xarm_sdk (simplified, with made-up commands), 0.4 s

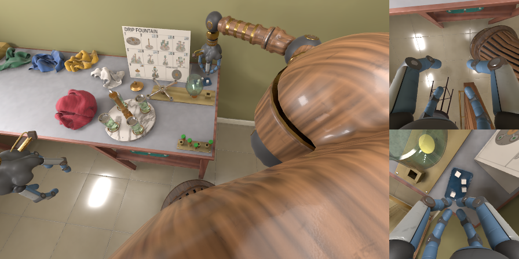R 688 -544 952, 0 1 -100, 67 -74 0, 22, tips 0 -21 179, 21 0 179, 0 21 179, -20 0 179. L 459 358 1050, 0 0 -100, 0 -100 0, 90, tips 0 55 179, 55 0 179, 0 -55 179, -55 0 179. Base. Camera 89 -37 1608, 39 -26 -89, -55 -83 0
right.set_servo_cartesian([687.8, -543.8, 952.4, -179.9, -0.4, 42.3])
right.set_gripper_position(94)
right.move_thumb(0.0, -20.5, 179.0)
right.move_index(20.5, 0.0, 178.8)
right.move_middle(-0.1, 20.6, 178.9)
right.move_ring(-20.1, 0.1, 178.7)
left.set_servo_cartesian([459.4, 358.4, 1050.4, -180.0, 0.1, 0.1])
left.set_gripper_position(391)
left.move_thumb(0.0, 54.7, 179.2)
left.move_index(54.7, 0.0, 178.7)
left.move_middle(0.0, -54.7, 178.7)
left.move_ring(-54.7, 0.0, 178.7)
base.move(0.0, 0.0, 0.0)

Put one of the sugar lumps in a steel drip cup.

right.set_servo_cartesian([688.0, -543.9, 946.9, -180.0, -0.2, 42.3])
right.set_gripper_position(93)
right.move_thumb(0.0, -21.0, 179.2)
right.move_index(20.2, 0.0, 179.1)
right.move_middle(-0.1, 20.2, 179.1)
right.move_ring(-20.3, 0.1, 178.9)
left.set_servo_cartesian([459.8, 359.0, 1049.8, -180.0, 0.2, 0.1])
left.set_gripper_position(390)
left.move_thumb(0.0, 54.9, 179.2)
left.move_index(54.3, 0.0, 179.3)
left.move_middle(0.0, -54.3, 179.4)
left.move_ring(-54.3, 0.0, 179.3)
base.move(0.1, -0.1, 0.0)
